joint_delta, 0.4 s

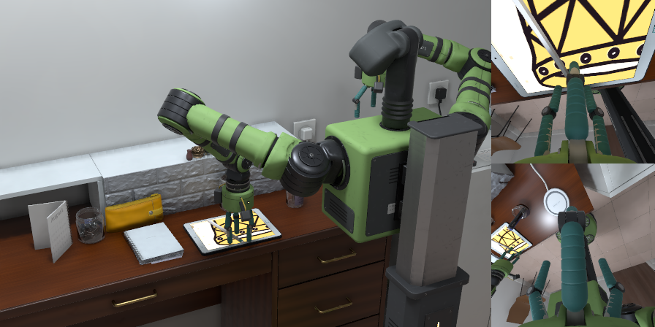R joints 111 49 -82 112 -67 106 -113, 400 -192 296, 0 0 -100, 0 -100 0, 102. L joints -59 135 28 125 -92 46 -95, 374 239 24, 0 0 -100, 28 -96 0, 46. Torso joints 634. Camera -1083 867 993, 82 -37 -43, -41 -91 -1

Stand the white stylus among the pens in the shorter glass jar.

L500500500500500500499468
